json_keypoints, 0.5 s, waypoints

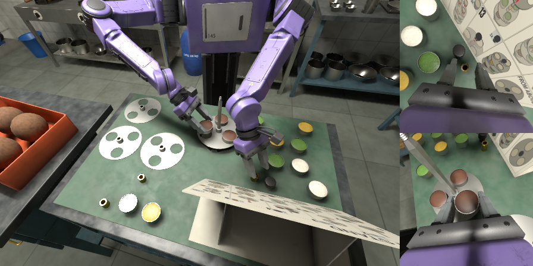R 518 -95 95, 30 64 -71, 90 -43 0, 54. L 698 70 80, 42 28 -86, 56 -83 0, 44. Camera 979 -84 613, -63 -4 -78, -1 100 -5
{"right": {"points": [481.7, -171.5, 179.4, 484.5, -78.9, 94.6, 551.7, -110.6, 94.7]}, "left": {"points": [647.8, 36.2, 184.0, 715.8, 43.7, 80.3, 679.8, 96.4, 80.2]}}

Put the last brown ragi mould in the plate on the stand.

{"right": {"points": [480.3, -173.0, 147.3, 487.7, -82.5, 62.5, 546.0, -110.1, 62.6]}, "left": {"points": [647.1, 36.4, 141.7, 715.2, 43.7, 38.2, 679.3, 96.4, 37.9]}}
